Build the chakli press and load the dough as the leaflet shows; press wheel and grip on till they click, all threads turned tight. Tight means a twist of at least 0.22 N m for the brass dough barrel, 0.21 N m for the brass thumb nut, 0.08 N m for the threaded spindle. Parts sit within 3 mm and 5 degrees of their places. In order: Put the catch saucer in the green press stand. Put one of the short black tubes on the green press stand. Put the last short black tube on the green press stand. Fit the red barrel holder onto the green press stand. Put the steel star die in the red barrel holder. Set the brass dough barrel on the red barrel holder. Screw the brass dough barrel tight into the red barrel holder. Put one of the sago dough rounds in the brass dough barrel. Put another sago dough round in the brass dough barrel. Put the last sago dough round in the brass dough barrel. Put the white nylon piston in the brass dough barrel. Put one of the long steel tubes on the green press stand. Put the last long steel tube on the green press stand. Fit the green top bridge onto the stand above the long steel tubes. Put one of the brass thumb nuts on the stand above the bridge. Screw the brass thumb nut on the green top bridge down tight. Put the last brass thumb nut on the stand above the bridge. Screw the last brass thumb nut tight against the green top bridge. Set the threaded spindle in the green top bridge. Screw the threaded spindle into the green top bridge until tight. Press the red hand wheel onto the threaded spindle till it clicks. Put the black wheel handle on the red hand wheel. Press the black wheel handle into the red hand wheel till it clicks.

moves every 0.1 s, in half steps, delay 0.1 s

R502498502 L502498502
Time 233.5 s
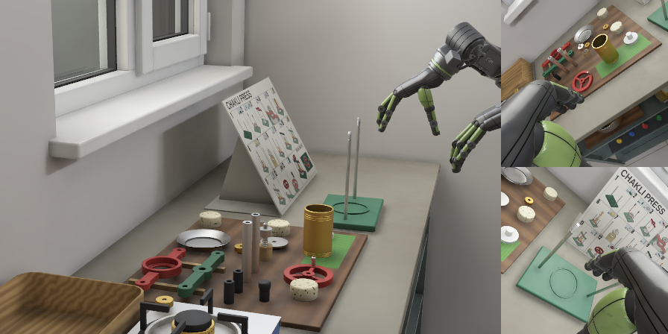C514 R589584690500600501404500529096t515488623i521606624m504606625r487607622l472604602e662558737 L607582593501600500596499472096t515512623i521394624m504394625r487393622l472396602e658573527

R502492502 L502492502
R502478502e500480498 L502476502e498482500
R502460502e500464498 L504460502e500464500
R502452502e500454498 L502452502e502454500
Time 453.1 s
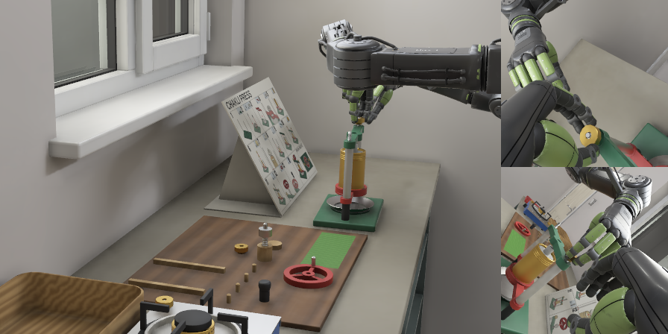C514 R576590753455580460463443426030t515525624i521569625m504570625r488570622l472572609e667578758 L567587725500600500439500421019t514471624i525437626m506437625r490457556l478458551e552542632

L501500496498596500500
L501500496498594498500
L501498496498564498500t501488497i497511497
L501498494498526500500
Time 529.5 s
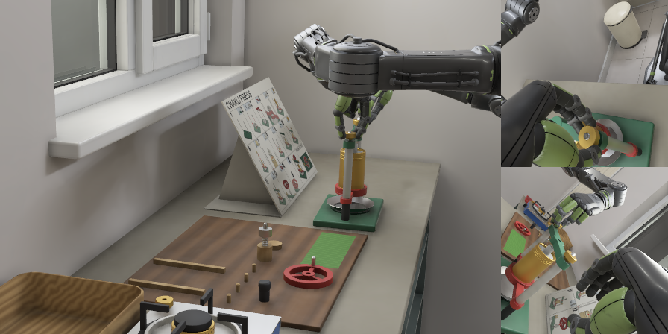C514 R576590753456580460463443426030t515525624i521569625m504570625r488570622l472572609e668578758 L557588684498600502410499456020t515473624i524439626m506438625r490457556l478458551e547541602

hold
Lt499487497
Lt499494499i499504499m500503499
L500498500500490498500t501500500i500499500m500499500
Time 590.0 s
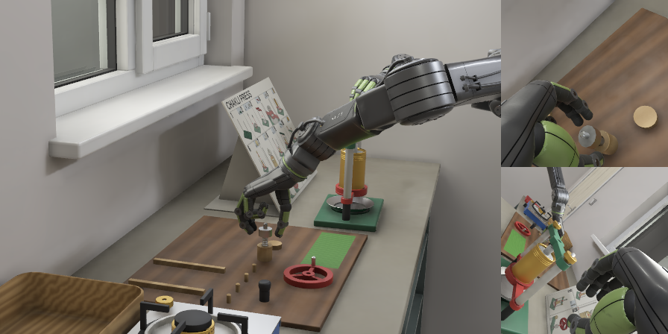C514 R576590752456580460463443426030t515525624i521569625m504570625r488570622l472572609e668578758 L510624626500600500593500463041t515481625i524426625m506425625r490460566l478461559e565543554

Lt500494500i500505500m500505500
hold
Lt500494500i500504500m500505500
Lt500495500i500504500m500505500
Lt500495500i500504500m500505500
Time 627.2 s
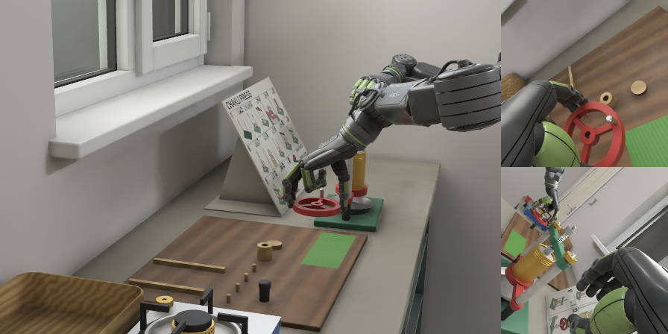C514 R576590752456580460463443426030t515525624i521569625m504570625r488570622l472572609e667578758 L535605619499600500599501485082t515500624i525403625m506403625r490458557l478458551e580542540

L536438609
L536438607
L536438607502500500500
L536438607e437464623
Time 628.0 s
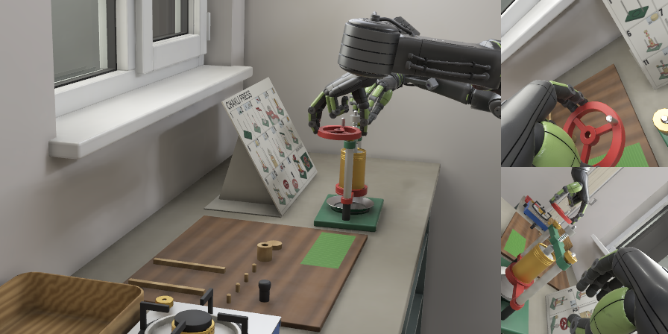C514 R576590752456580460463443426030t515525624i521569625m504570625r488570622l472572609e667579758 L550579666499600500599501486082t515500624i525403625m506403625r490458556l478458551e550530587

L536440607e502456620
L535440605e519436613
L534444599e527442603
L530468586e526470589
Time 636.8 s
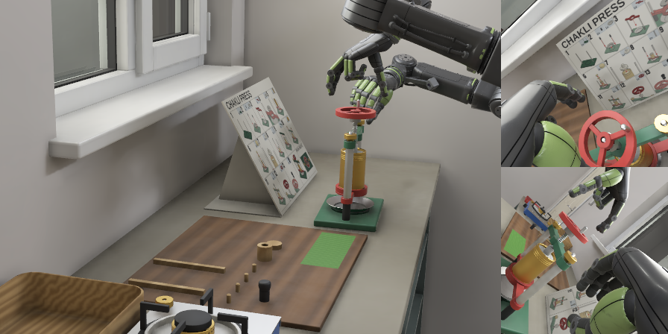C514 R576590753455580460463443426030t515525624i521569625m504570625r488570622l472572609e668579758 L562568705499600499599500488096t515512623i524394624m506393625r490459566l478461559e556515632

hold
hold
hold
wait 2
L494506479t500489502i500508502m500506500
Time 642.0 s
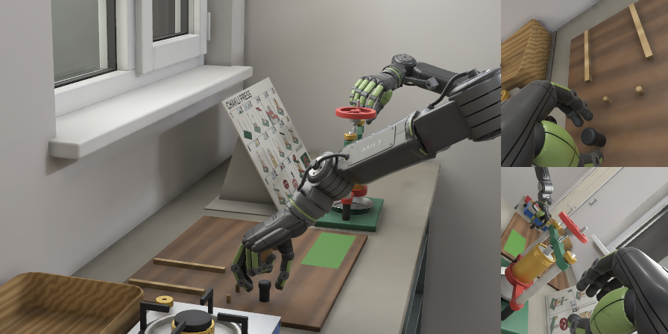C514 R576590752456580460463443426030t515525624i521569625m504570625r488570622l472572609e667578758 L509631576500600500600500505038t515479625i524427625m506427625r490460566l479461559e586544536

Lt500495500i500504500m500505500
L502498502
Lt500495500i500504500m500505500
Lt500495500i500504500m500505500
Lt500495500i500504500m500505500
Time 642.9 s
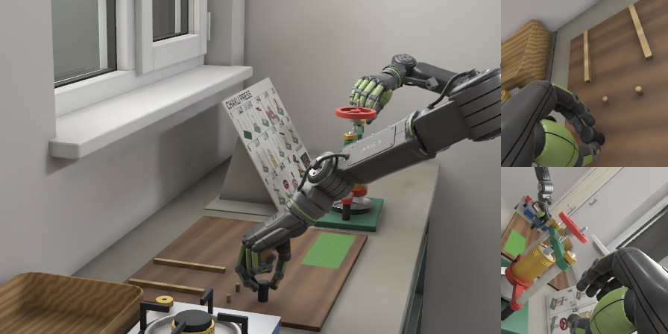C514 R576590752456580460463443426030t515525624i521569625m504570625r488570622l472572609e667578758 L509631576500600500600500505017t516469625i524437625m506438626r490460566l479461559e586544536

Li500505500m500500499
Lt500495499i500501500m500503499
Lt501489497i499501499m500505498r500499498l500500499
Lm500504499r500500497l500500497
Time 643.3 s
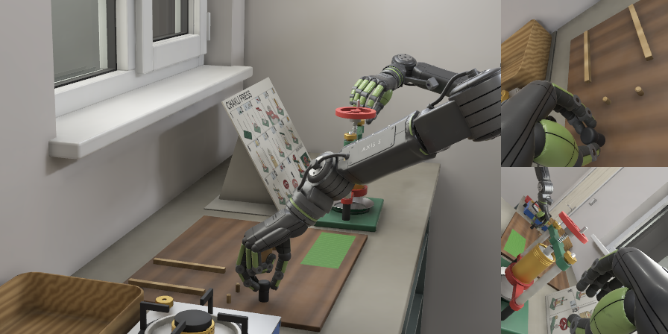C514 R576590752456580460463443426030t515525624i521569625m504570625r488570622l472572609e667578758 L509631576500600500600500505016t515469625i524438626m506438625r490460566l479461559e586544536

Lt501490497i499503499m500505498
L502490500r500500497l501500497
L502476500r500500497
L506462507i500504499m500506498l501499498
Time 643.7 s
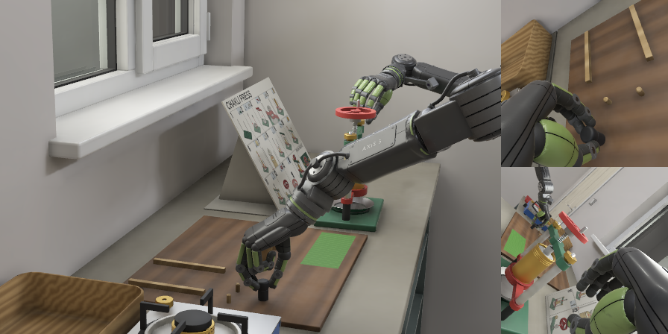C514 R576590752456580460463443426030t515525624i521569625m504570625r488570622l472572609e667578758 L509630576500600500600500505015t515467624i523437625m506438626r490460562l479461556e586544536

L510450520500502500500r500500497l500500498
L519446543500508500500l500500498
L528448570500512500500r500499497l500500498
L537446591500514500500e491504506
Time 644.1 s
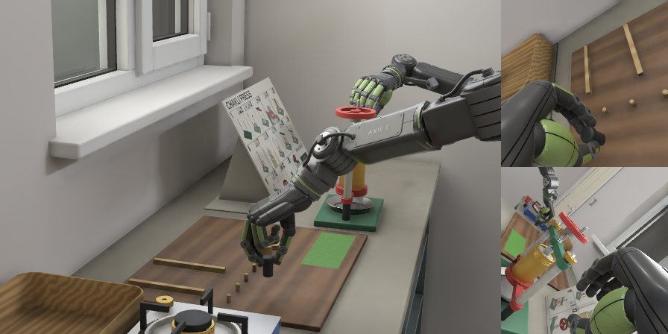C514 R576590752456580460463443426030t515525624i521569625m504570625r488570622l472572609e667578758 L512620583500600500600500501015t515468624i524438625m507438626r490460559l479460553e589543534

L541442602500516500500e482504510
L544440607500518500500t501489497i499504498m499507497r500499499l500499499
L545440609500518500500t501488497i499505498r500499499
L545440609500518500500l500499499
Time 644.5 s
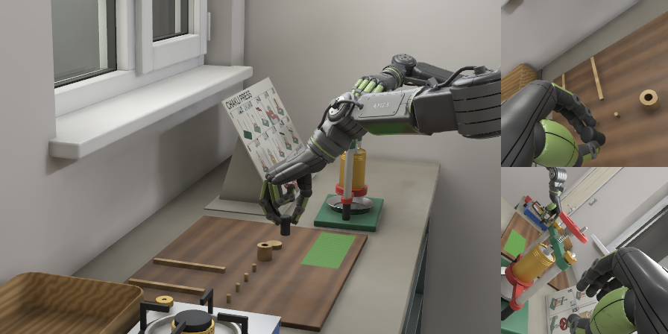C514 R576590752456580460463443426030t515525624i521569625m504570625r488570622l472572609e667578758 L520608605500600500599500489014t515468624i524438625m506438625r490459558l478459552e585544537

L545440609500518500500r500499499l500499499
L545440609500518500500t501488496
L545440609500518500500
L545440609502518500500m500507497r499499499
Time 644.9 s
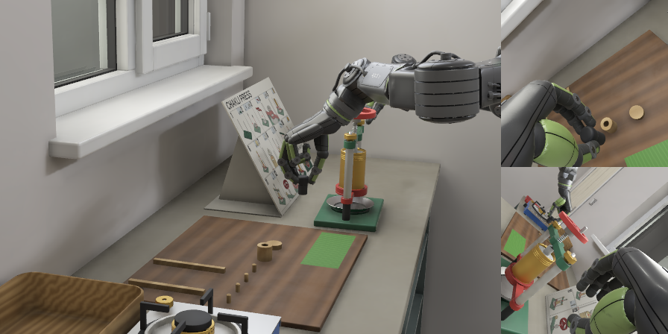C514 R576590752456580460463443426030t515525624i521569625m504570625r488570622l472572609e667578758 L530594631499600500597501474014t515467624i524438625m506438625r490458556l478458551e569539549

L546440609502518498500e437458580
L546440609500518498500e439450592
L545438609500518500500
L545440609500518500500
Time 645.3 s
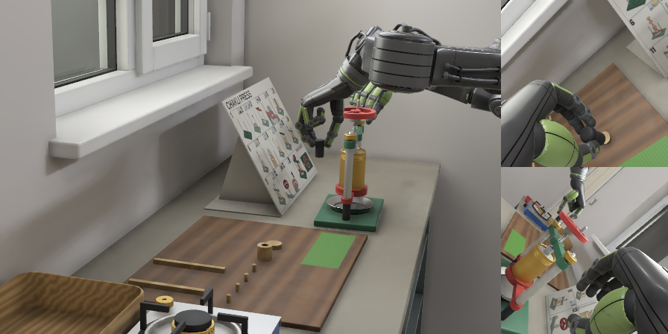C514 R576590752456580460463443426030t515525624i521569625m504570625r488570622l472572609e667578758 L540581655500600500592500461014t515467624i524438625m506439625r489457556l478458551e556530568

L544440607500518500500
L544440607500518500500
L544440607502518500500e486452605
L546440609502520500500
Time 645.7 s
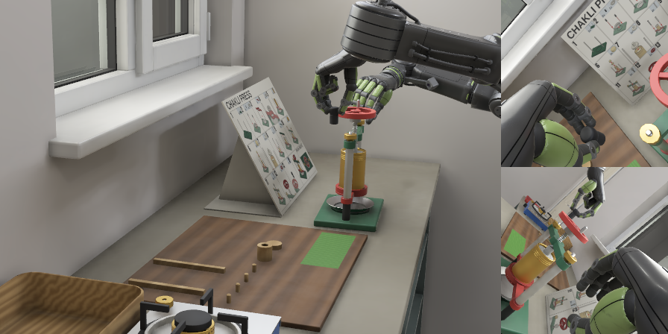C514 R576590752456580460463443426030t515525624i521569625m504570625r488570622l472572609e667578758 L548570676500600499587499450014t515467624i524438625m506439625r489457556l478458551e551523586

L546438607500518502500
L543442603500518502500
L541444602502518500500e517466596
L536468589502516500500
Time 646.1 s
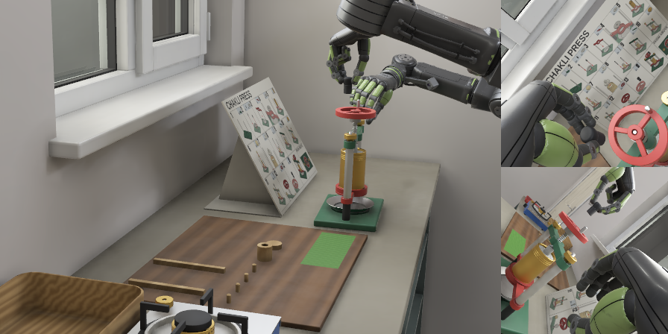C514 R576590753456580460463443426030t515525624i521569625m504570625r488570622l472572609e668578758 L557558699500600499579500439014t515467624i524438625m506439625r489457556l478458551e552514608

L530504569502512500500
L519532543502508500500
L507540517
L500530502
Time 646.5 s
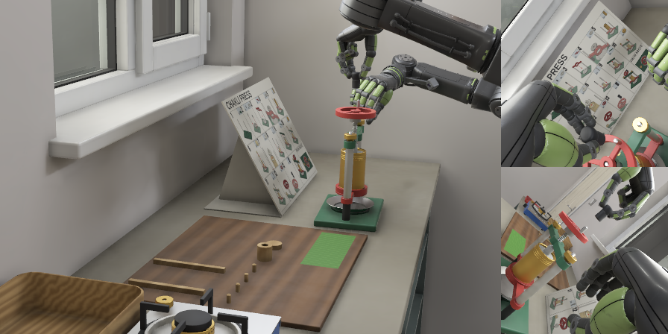C514 R576590753455580460463443426030t515525624i521569625m504570625r488570622l472572609e668578758 L563560713500600500574500433014t515467624i524438625m506439625r489457556l478458551e554513623

L501514496
L501502496
hold
hold
hold
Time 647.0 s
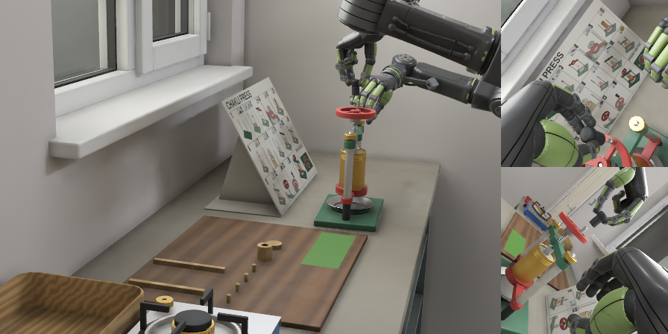C514 R576590753456580460463443426030t515525624i521569625m504570625r488570622l472572609e668578758 L562563713500600500574500433014t515467624i524438625m506439625r489457556l478458551e553515624

hold
L499498496
L499498494
hold
hold
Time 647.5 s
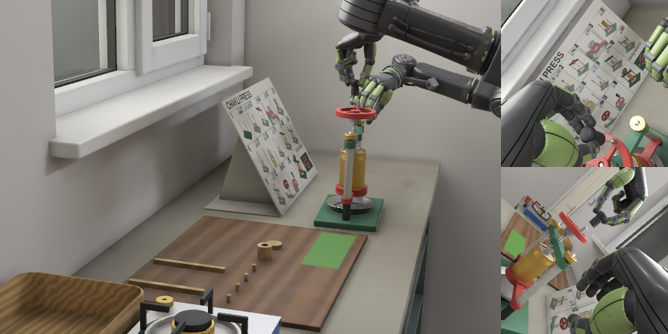C514 R576590753455580460463443426030t515525624i521569625m504570625r488570622l472572609e668578758 L562563713500600500574500433014t515467624i524438625m506439625r489457556l478458551e553515623

hold
L502498498
L504500499498500498500
L508504500
L509504502499500496500
L509504502499500496500
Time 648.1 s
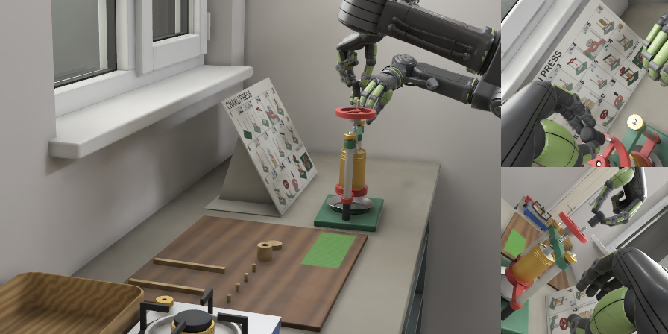C514 R576590753455580460463443426030t515525624i521569625m504570625r488570622l472572609e668578758 L563564713502600499574498433014t515467624i524438625m506439625r489457556l478458551e553515624

L507502503499500496500
L506504501t501488497m500508497
L504506499500500498500
L502508498
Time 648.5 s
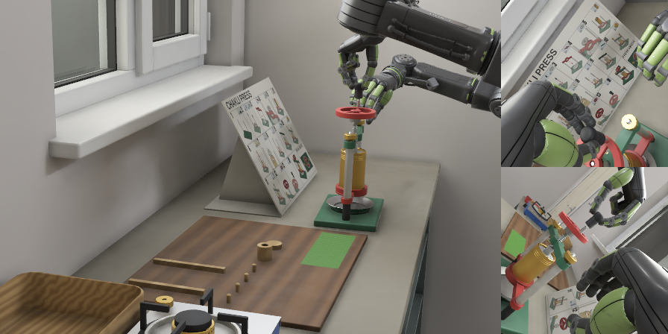C514 R576590753455580460464443426030t515525624i521569625m504570625r488570622l472572609e668578758 L565565714504600498574496433014t515467625i524438625m506439625r489457556l478458551e554516625

L502508498
L501510496
L501510496
L502510498
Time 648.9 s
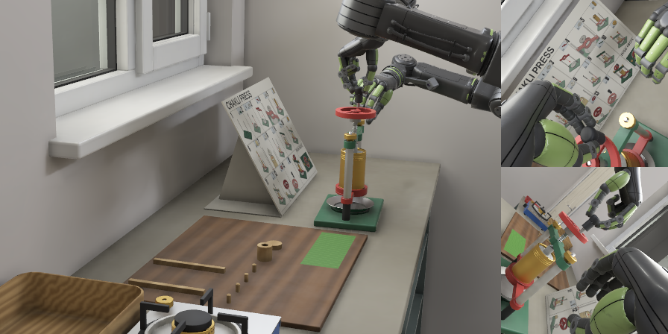C514 R576590753456580460463443426030t515525624i521569625m504570625r488570622l472572609e668578758 L564568714504600498574496433014t516467625i524438625m506439625r489457556l478458551e553517626

L502508498e500502502
L502508498e502496502
L502508498e500502502
L502508498
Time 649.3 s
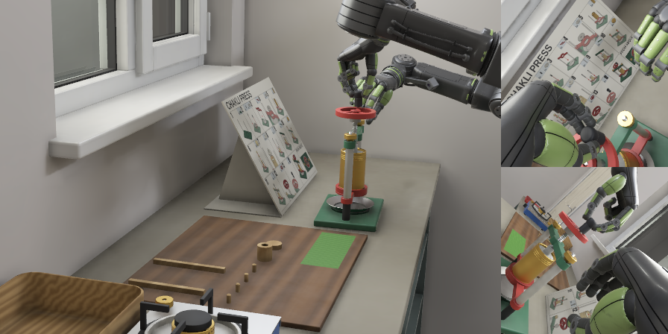C514 R576590753456580460463443426030t515525624i521569625m504570625r488570622l472572609e668579758 L564570714504600498574496433014t516467625i524438625m506439625r489457556l478458551e553517626

L502498498
hold
hold
hold
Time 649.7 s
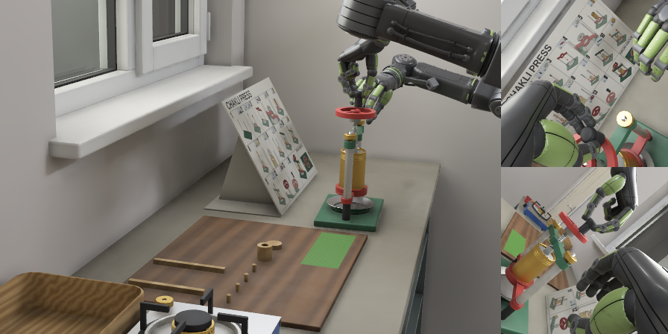C514 R576590753456580460463443426030t515525624i521569625m504570625r488570622l472572609e668579758 L565570714504600498574496433014t516468625i524438625m506439625r489457556l478458551e553518626

L501498496
hold
Lt500489497
Lt500494499i499502500m500504499
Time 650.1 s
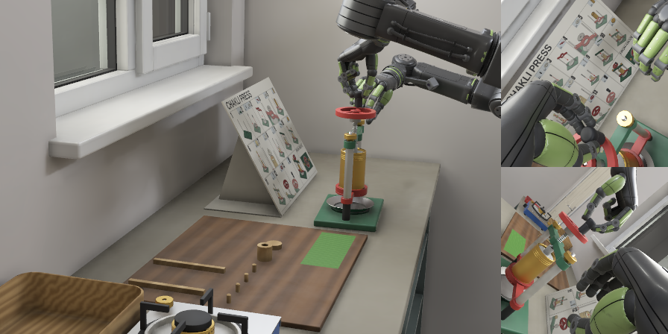C514 R576590753455580460464443426030t515525624i521569625m504570625r488570622l472572609e668579758 L565570714504600498574496433014t516468625i524438625m506439625r489457556l478458551e553518626

Lt500501500i500499500m500499500
Lt500502500i500497500m500498500
Lt500504500i500496500m500496500
Lt500510499i500490500m500490500r500501502l500501502
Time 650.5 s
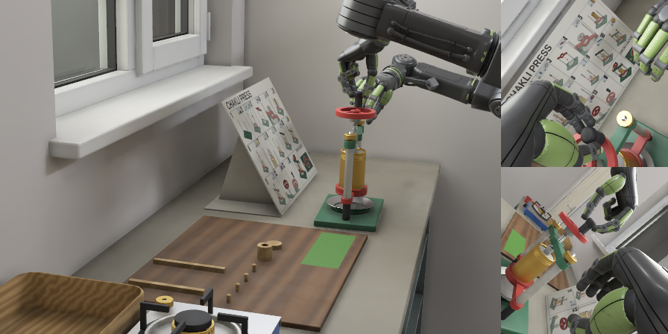C514 R576590753455580460463443426030t515525624i521569625m504570625r488570622l472572609e668579758 L565570714504600498574496433018t516470625i524436625m506437625r489457556l478458551e553517626

Lt500509499i500493500r500501504l501502503
Lt500505499i500496500m500494500r501503505l501502506
Lm500499500r500501506l500500504
L502488498r500500504l500500503
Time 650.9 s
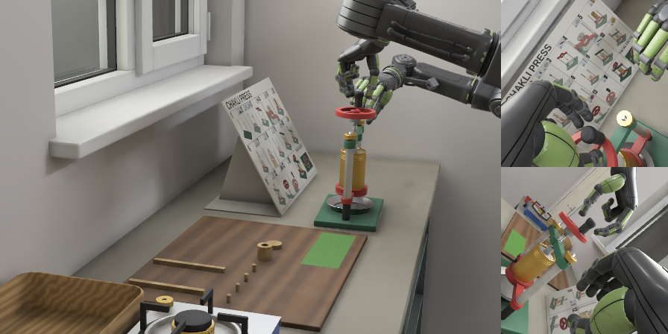C514 R576590753456580460463443426030t515525624i521569625m504570625r488570622l472572609e668579758 L565570714504600498574496433035t515478624i524429625m506428625r490460561l478460555e553518626

L502474498r500499503l500500502
L495468503r500500502
L486476511r500500502l501500501
L481486516l501500501
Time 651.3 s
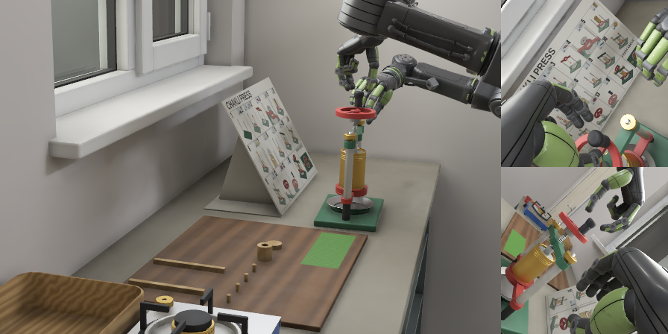C514 R576590753455580460464443426030t515525624i521569625m504570625r488570622l472572609e668579758 L564566715504600498574496433034t516478624i524429625m506429625r490459565l478460558e554516626

L481494516r500500501
L488498511l500501501
hold
L500498498
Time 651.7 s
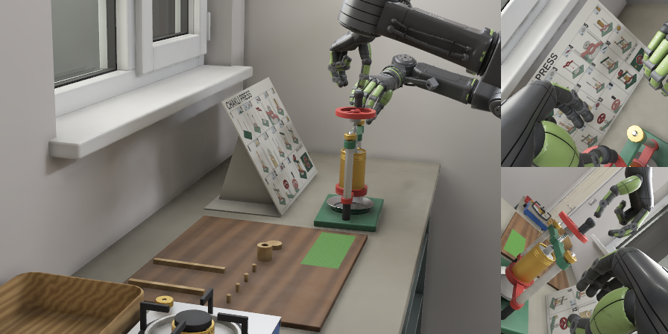C514 R576590753456580460463443426030t515525624i521569625m504570625r488570622l472572609e668579758 L560565718504600498574495433034t516478624i524429625m506429625r490460566l479461559e554516628

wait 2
L502500498
L502504498
L502508498
L501508496
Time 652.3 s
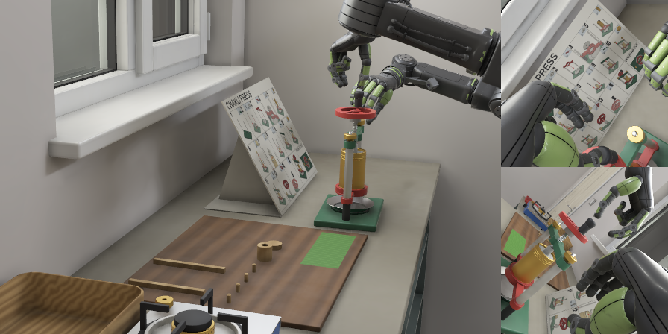C514 R576590753456580460463443426030t515525624i521569625m504570625r488570622l472572609e668579758 L560565718504600498574496433034t516478624i524429625m506429625r490460566l478461559e554517628

L499506496
L500506498
L500510498
L502514498t499499500
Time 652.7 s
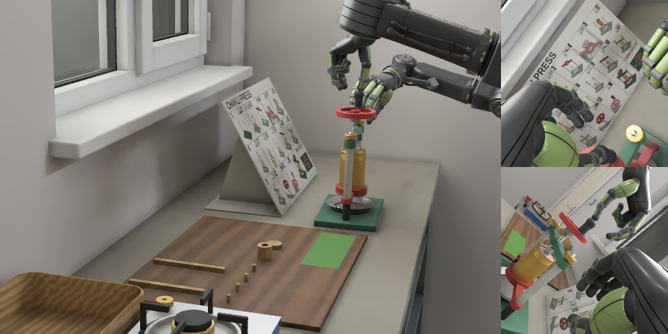C514 R576590753455580460464443426030t515525624i521569625m504570625r488570622l472572609e668579758 L560567718504600499574496433035t516478624i524429625m506429625r490460566l478461559e554517628

L500516498t499499501
L499520496
L499522496
Lt499498500
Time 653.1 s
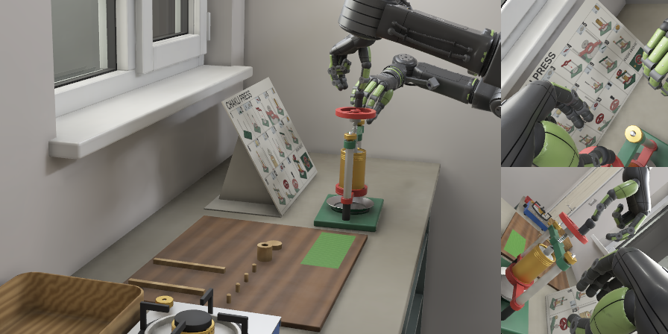C514 R576590752455580460464443426030t515525624i521569625m504570625r488570622l472572609e667578758 L561567719505600499574496433036t515479624i524429625m506429625r490460566l478461559e554518628

Lt499497500
hold
hold
L497522496t500496500
L497526496
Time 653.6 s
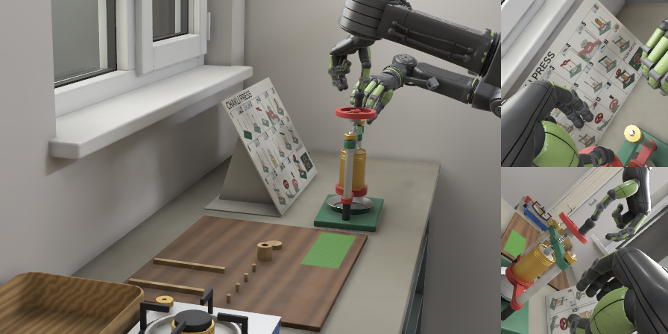C514 R576590753455580460464443426030t515525624i521569625m504570625r488570622l472572609e667578758 L561567719505600498574495433036t514479624i524429625m506429625r490460566l478461559e554518628

L499528494
L499532494e498506498
Lt501497501
Lt501497501
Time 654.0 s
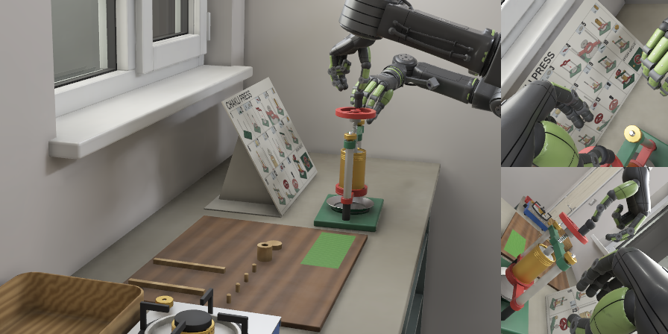C514 R576590752455580460464443426030t515525624i521569625m504570625r488570622l472572609e667578758 L561567719506600499574495433034t514478624i524429625m506429625r490460566l478461559e554518628

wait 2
L497526496t501499500i500499500m500499500
L499494496t501512501i500487500m500487500
L498458492500500502500t501521500i500482500m500482500
L495428475504502501500t500521500i500485500
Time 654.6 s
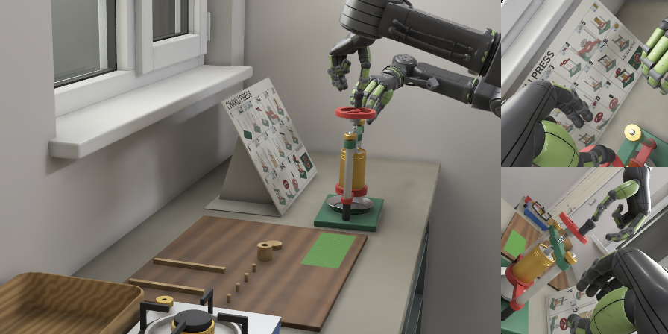C514 R576590752456580460463443426030t515525624i521569625m504570625r488570622l472572609e667578758 L560567718506600497574494433038t515479625i524426625m506425625r490460566l478461559e554517628

L489426445t500510499
L477450409502502502500t500501499e487484415
L465474387500504500500e484500391
L463490389e488512392
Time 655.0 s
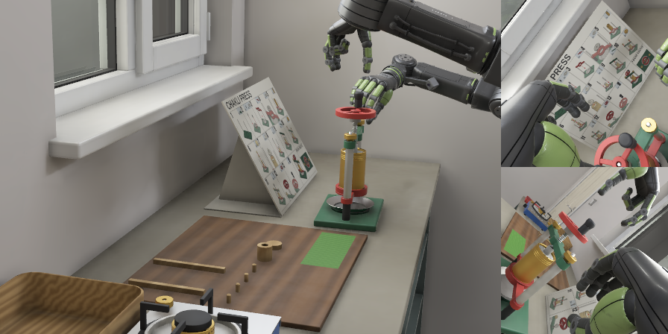C514 R576590753455580460464443426030t515525624i521569625m504570625r488570622l472572609e668579758 L557554708505600499573496432071t515497625i524411625m506411625r490460566l478461559e553512617

L466494405500504500500
L475494427498504500500
L486494450
L495496475
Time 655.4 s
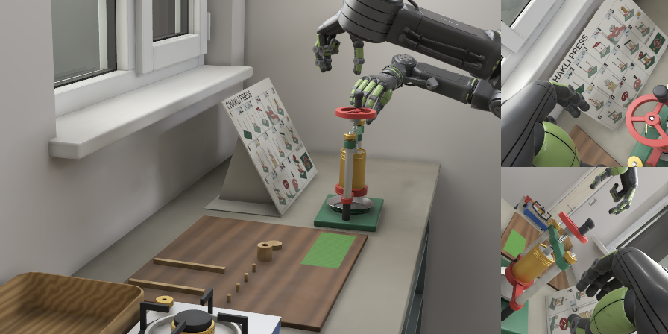C514 R576590752456580460463443426030t515525624i521569625m504570625r488570622l472572609e668579758 L550552687505600499571496430070t515496624i524411625m506411625r490460566l478461559e551516595

hold
hold
L502498500
hold
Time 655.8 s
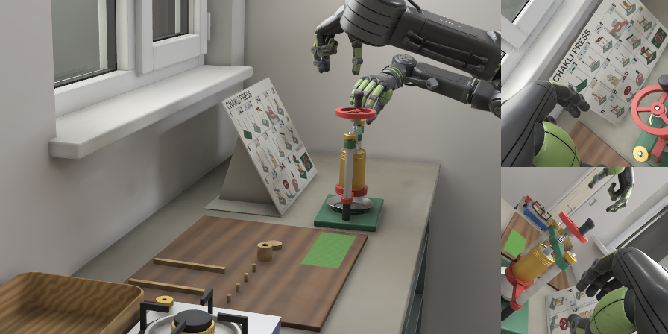C514 R576590752456580460463443426030t515525624i521569625m504570625r488570622l472572609e668579758 L549552684505600498571495430070t515496624i524411625m506411625r490460566l478461559e552516593

hold
hold
L504498499
hold
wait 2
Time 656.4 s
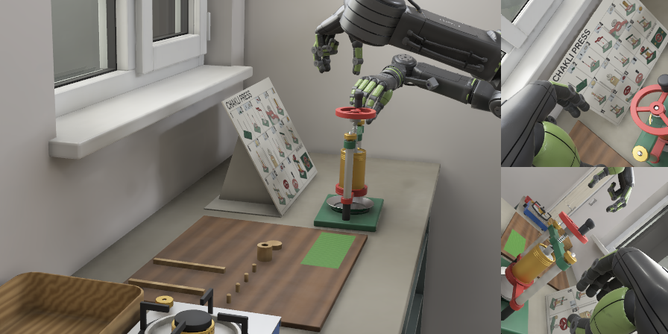C514 R576590752456580460463443426030t515525624i521569625m504570625r488570622l472572609e668579758 L549552684505600498571495430070t515496624i524411625m506411625r490460566l478461559e552516593

hold
hold
hold
hold
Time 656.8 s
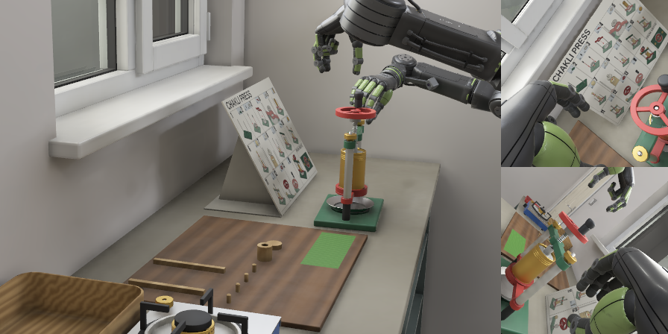C514 R576590752456580460463443426030t515525624i521569625m504570625r488570622l472572609e668579758 L549552684505600498571495430070t515496624i524411625m506411625r490460566l478461559e552516593

hold
hold
hold
hold
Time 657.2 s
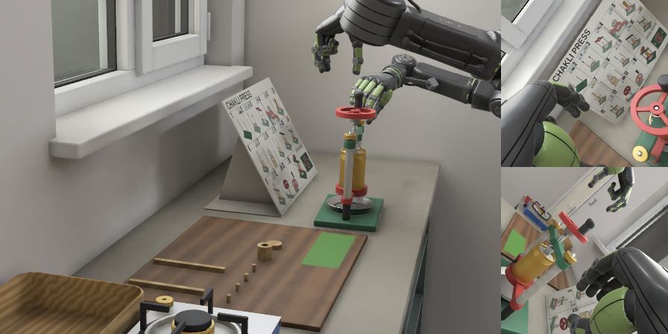C514 R576590752456580460463443426030t515525624i521569625m504570625r488570622l472572609e668579758 L549552684505600498571495430070t515496624i524411625m506411625r490460566l478461559e552516593

done
